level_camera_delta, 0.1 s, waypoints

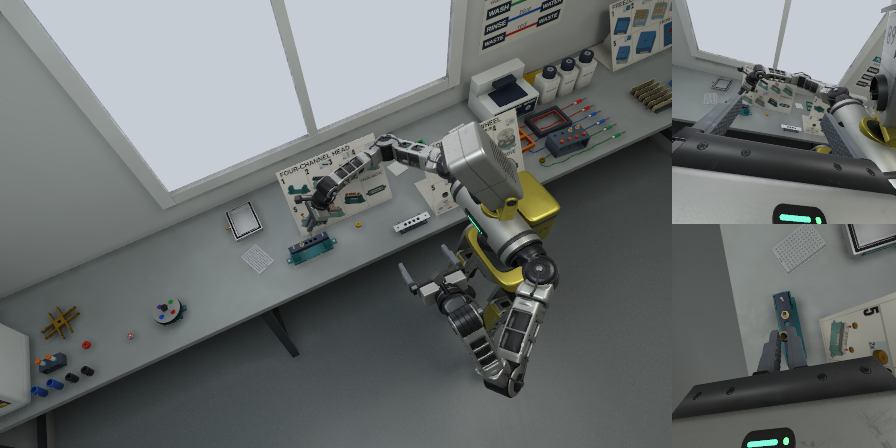R -320 1453 936, -48 86 -20, -39 0 92, 11. L 69 1070 562, -35 25 90, 93 -3 36, 110. Base. Camera 1629, -12 83 54, 99 15 0

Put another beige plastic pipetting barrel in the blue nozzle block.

R479514492500500500489 B500500500
